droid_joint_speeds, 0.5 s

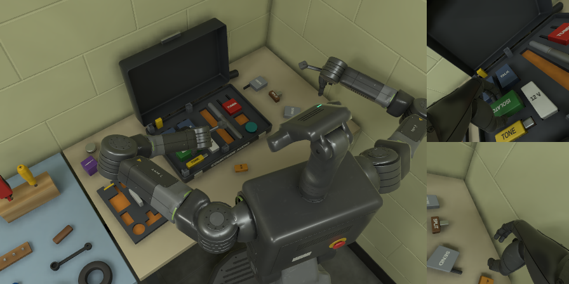R joints 57 62 -58 104 40 -87 76, 502 -399 143, -1 0 -100, 77 -64 0, 44, tips 15 17 124, 24 76 125, 7 76 125, -10 40 66, -21 39 59. L joints 91 35 -120 110 39 -69 109, 476 153 54, 1 0 -100, -97 -25 -1, 35, tips 15 -20 124, 24 -70 125, 6 -70 126, -10 -42 56, -22 -42 51. Torso joints 358. Base. Camera -319 355 1268, 53 -20 -82, -35 -94 0

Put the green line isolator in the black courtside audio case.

[0.00, 0.00, 0.00, 0.00, 0.00, 0.00, 0.00, 0.55, 0.000, 0.000, 0.000, 0.000, 0.000, 0.000, 0.000, 0.000, 0.000, 0.000, 0.000, 0.000, 0.000, 0.000, 0.000, -0.04, -0.01, 0.00, -0.03, -0.04, 0.02, 0.01, 0.63, -0.002, 0.045, 0.010, 0.002, -0.021, 0.006, 0.001, -0.025, 0.007, 0.000, 0.000, 0.000, 0.000, 0.000, 0.000, 0.000, 0.000, 0.000, 0.000]
